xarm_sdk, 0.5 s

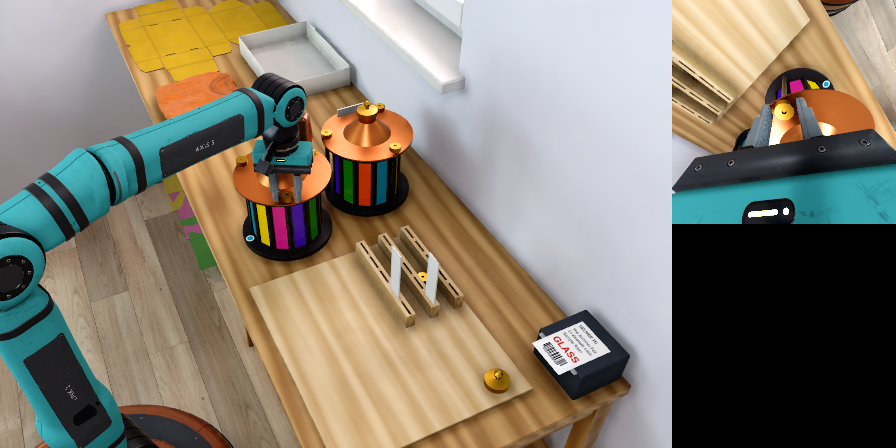R 563 128 187, 0 0 -100, -77 64 0, 34. Camera 84 -806 1072, 39 62 -68, 83 -56 -3
arm.set_servo_cartesian([562.7, 128.2, 186.8, -179.8, -0.2, -129.7])
arm.set_gripper_position(266)

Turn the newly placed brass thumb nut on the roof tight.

arm.set_servo_cartesian([562.4, 128.1, 186.5, -180.4, 0.0, -63.6])
